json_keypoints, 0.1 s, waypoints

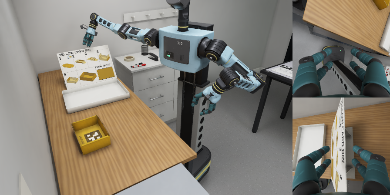R 260 -803 301, 54 -1 -84, -30 -94 -18, 53, tips 19 -35 131, 19 35 131, -19 35 131, -19 -35 131. L 301 299 170, 21 -49 -85, 1 -87 50, 43, tips 18 30 131, 19 -30 131, -19 -30 131, -19 30 131. Base. Camera 1099 745 753, -60 -62 -50, -70 71 -4
{"right": {"points": [194.6, -801.7, 401.3, 270.9, -769.1, 307.3, 248.8, -837.5, 294.0], "thumb": [18.8, -34.6, 130.9], "index": [18.6, 34.8, 131.3], "middle": [-18.6, 34.9, 131.2], "ring": [-18.6, -34.8, 130.9]}, "left": {"points": [275.7, 357.6, 271.6, 301.0, 271.8, 185.5, 300.6, 326.8, 153.9], "thumb": [18.2, 29.7, 130.9], "index": [18.6, -30.0, 130.9], "middle": [-18.6, -29.6, 130.8], "ring": [-18.6, 29.6, 131.1]}, "base": [0.0, 0.0, 0.000]}

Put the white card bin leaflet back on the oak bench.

{"right": {"points": [196.7, -802.1, 397.6, 272.9, -770.0, 303.4, 250.9, -837.8, 290.3], "thumb": [18.8, -34.5, 130.7], "index": [18.6, 32.9, 131.3], "middle": [-18.6, 32.8, 131.2], "ring": [-18.6, -34.1, 130.8]}, "left": {"points": [276.0, 358.0, 271.2, 301.2, 271.8, 185.4, 300.8, 327.1, 153.5], "thumb": [18.2, 29.5, 130.9], "index": [18.6, -30.6, 131.0], "middle": [-18.6, -30.2, 130.8], "ring": [-18.6, 29.0, 131.3]}, "base": [0.0, 0.0, -0.001]}
